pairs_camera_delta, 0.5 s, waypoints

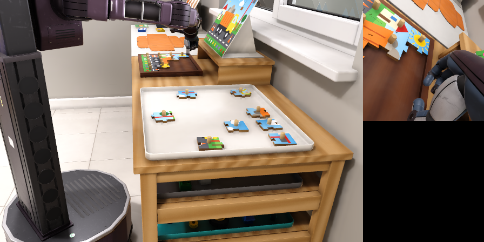R 31 -309 1478, -1 90 44, 8 -44 89, 13, tips 15 22 90, 14 57 92, 6 37 63, -8 34 55, -18 33 50. Base. Camera 1161, 2 -90 -43

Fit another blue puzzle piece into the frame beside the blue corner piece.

position x=+0 y=+0 z=-1 rotation rx=+0.3 ry=+0.0 rz=+0.0 grip=+1 thumb thumb_x=+0 thumb_y=-1 thumb_z=+0 middle middle_x=+0 middle_y=+0 middle_z=+0 ring ring_x=+0 ring_y=+0 ring_z=+0 little little_x=+0 little_y=+0 little_z=+0 | base forward=-86 left=-125 turn_left=+0.1
